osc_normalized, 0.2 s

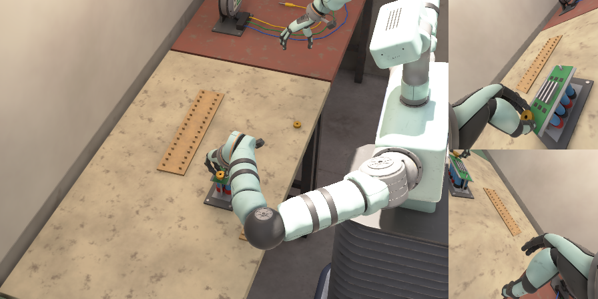R 418 -391 194, 0 0 -100, 96 27 0, 67, tips 12 -1 104, 18 79 105, 3 79 105. L 507 129 113, -4 -7 -100, -93 36 2, 18, tips 12 -23 104, 18 -52 106, 4 -55 105. Base. Camera 71 1237 1422, 25 -65 -71, -95 -31 -5

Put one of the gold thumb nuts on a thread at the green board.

[0.000, 0.000, 0.000, 0.000, 0.000, 0.000, -0.67, 0.000, 0.000, 0.000, 0.000, 0.000, 0.000, 0.000, 0.000, 0.000, 0.003, -0.002, -0.013, 0.000, 0.000, 0.000, 0.93, 0.000, -0.023, -0.005, -0.002, 0.013, -0.006, 0.000, 0.000, 0.000, 0.000, 0.000, 0.000]
